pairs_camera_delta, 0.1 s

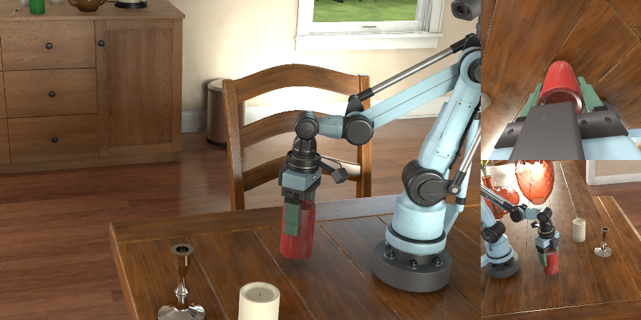R 121 130 1455, -4 93 37, 46 -31 83, 65. Camera 1525, 4 -93 -37

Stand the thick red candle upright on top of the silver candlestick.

position x=+1 y=-18 z=-7 grip=-10
